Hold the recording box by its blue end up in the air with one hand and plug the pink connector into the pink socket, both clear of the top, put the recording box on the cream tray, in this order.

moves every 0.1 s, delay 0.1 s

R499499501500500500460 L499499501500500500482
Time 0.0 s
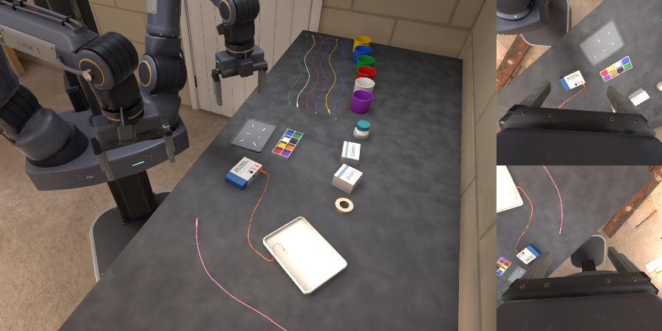C545 R447622368500600500409500458110e375552397 L495628439500600500591500542110e449547498

R499502497500502500460 L498502499501502500500
R500507491500506500460 L497507496504505501500
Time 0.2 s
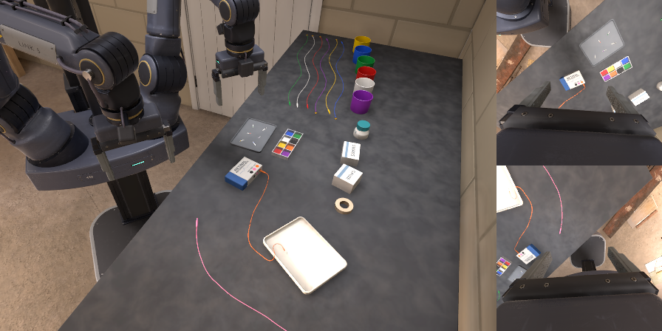C545 R447622368500600500409500459110e375552397 L495628439500600500591500541110e449547498

R502515480500513500500 L496515491508511502500
R504523469500520500500 L495523486512517503500
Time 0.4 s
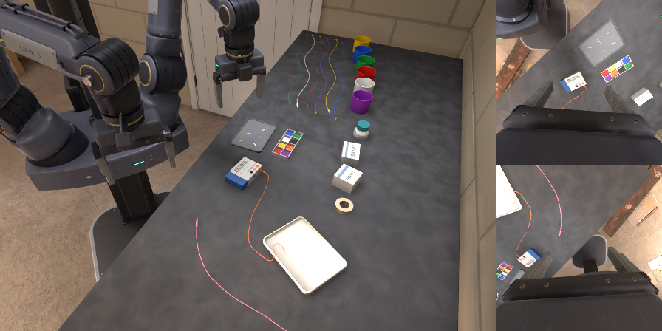C545 R448625365500600500406500465110e376553397 L495630437499600504593499536095e451547496

R504526466500521500500 L494529483515521504500
R504522471499518499500 L495530482517522503500
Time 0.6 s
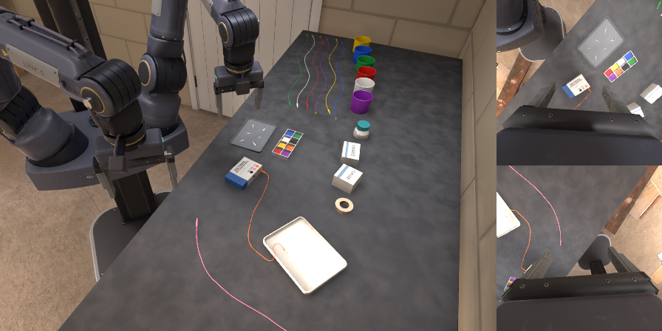C545 R449632356499600501401499484110e382557392 L494638433497598518598499518092e462546484

R502513482499512499500 L495531481517522501500
R499504494500504499460 L495530481516522499500
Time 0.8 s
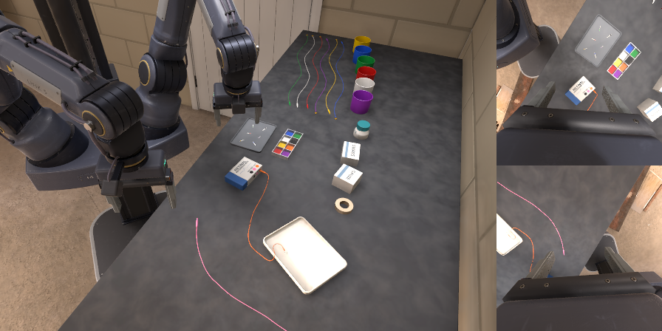C545 R450635351500600500400500494083e384559390 L493645428500595532600499501092e470548473

R498500500500500500460 L496530482517523498500
R498499501499500500460 L497530481517523497500
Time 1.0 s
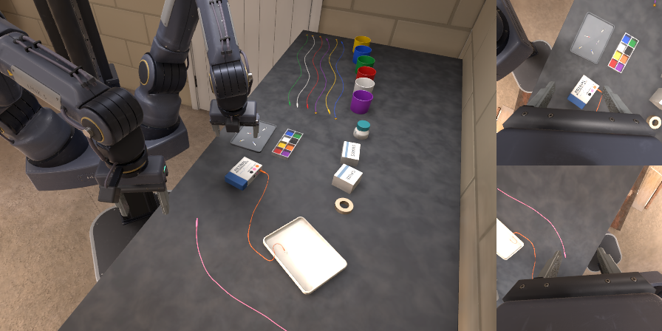C545 R450635351500600500400500494054e384559390 L492652424508590543599499483092e476551460

R499499501499500500466 L498530480516523495500
L498530479516523494500
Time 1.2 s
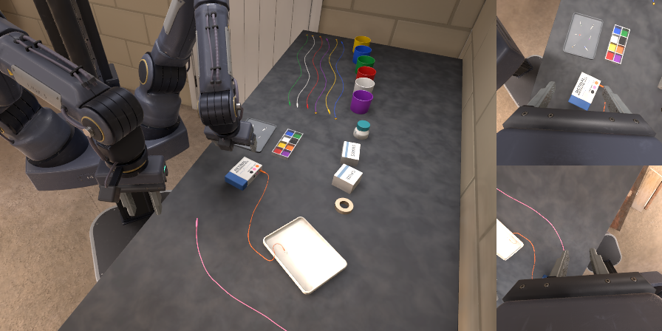C545 R450635351500600500400500494025e384559391 L492659420519583552594499467092e480556447

L498527480514521494500
L499521484511517494500
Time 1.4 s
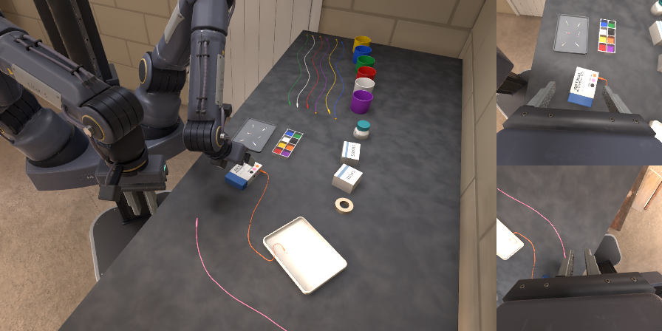C545 R450635351500600500400500494020e384559391 L492665415532576557587500451092e481562434

L499514490507511495500
L499506496503505498500
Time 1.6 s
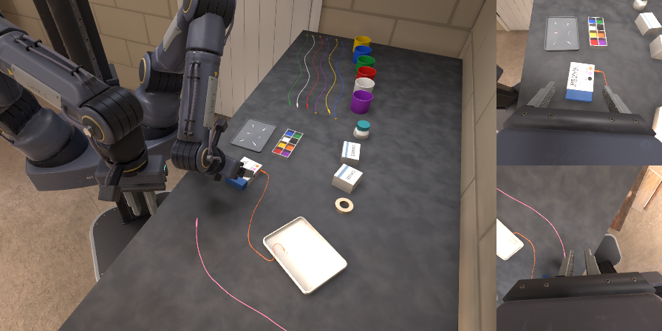C545 R450635351500600499400500494020e384559391 L492668413539572558583500445092e480564429

L499501499
hold
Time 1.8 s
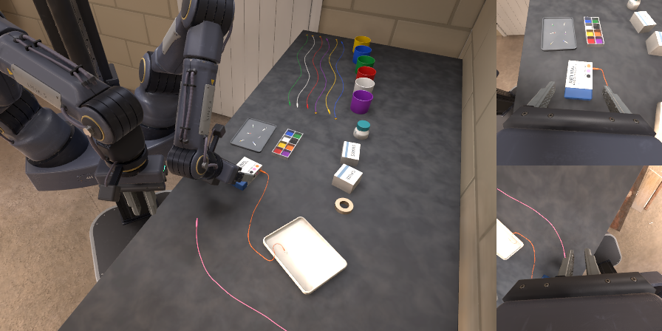C545 R450635351500600499400500494020e384559391 L492669412541571558582500443092e480566426

hold
hold
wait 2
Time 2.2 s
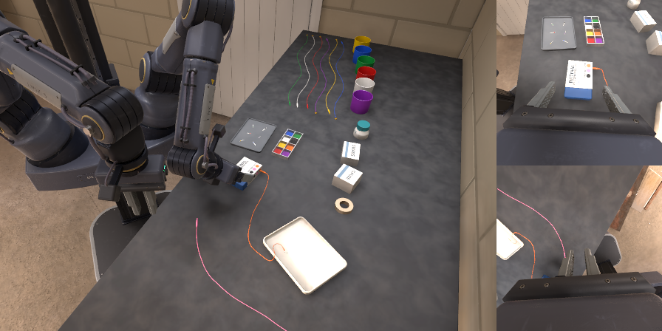C545 R450635351500600500400500494020e384559391 L492669412540571558582500443092e480566426

R498499501 L498499502
hold
hold
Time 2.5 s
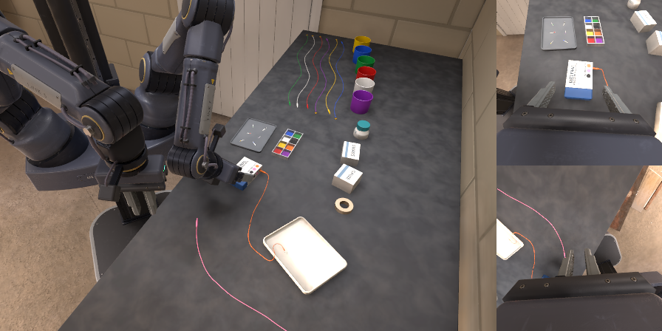C545 R449635351500600500400500494020e384559391 L492669413540571558582500443092e480566426

hold
L499504500
